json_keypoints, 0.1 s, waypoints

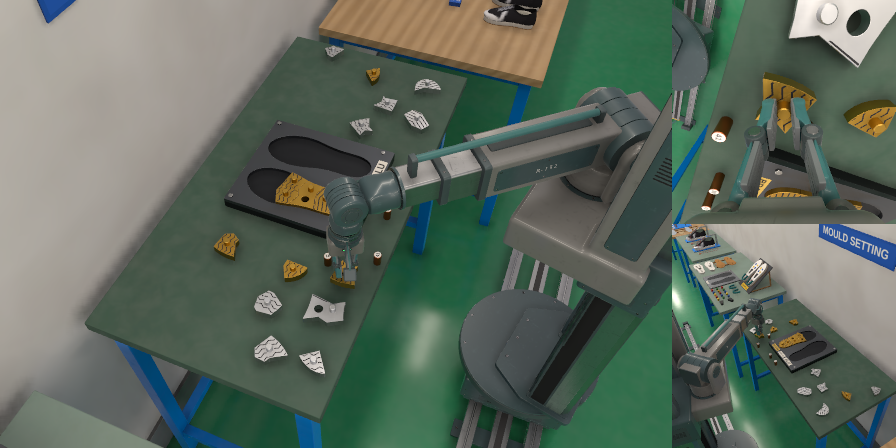R 400 456 904, 0 0 -100, 74 67 0, 13. Base. Camera -13 1063 2009, 36 -50 -79, -82 -58 -1
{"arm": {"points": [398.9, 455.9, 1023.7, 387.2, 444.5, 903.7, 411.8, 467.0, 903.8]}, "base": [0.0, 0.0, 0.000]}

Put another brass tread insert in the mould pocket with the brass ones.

{"arm": {"points": [418.7, 445.5, 1064.8, 410.5, 440.3, 944.8, 427.8, 450.2, 944.8]}, "base": [0.0, 0.3, 0.000]}
